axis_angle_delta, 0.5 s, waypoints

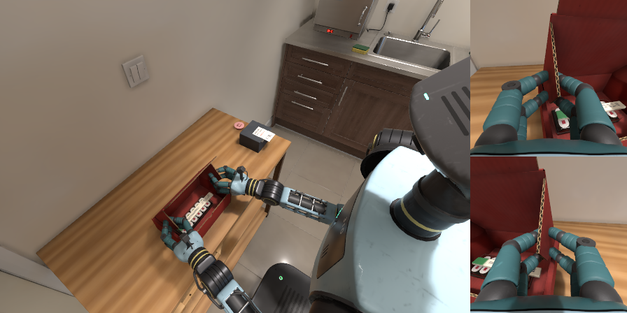R 520 -83 121, 97 21 -11, 21 -98 -3, 0, tips 18 -8 130, 19 6 130, -19 7 130, -19 -7 131. L 518 139 122, 97 -19 -11, -19 -98 3, 0, tips 19 7 131, 19 -6 130, -19 -6 130, -19 7 131. Base. Camera 194 278 789, 36 -55 -75, -83 -56 2

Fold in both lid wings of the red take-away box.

right position: 0.0 0.1 0.0; rotation: 0.08 -0.81 0.58 0.2; gripper: 1.9; thumb: 0.0 -1.0 0.0; index: 0.0 1.2 0.0; middle: 0.0 1.2 0.0; ring: 0.0 -1.1 0.0
left position: 0.0 0.0 0.0; rotation: 0.21 0.97 0.07 0.2; thumb: 0.0 -1.9 -1.1; index: 0.0 2.7 -1.7; middle: 0.0 2.7 -1.7; ring: 0.0 -2.8 -1.9
base: 0.0 0.0 0.0
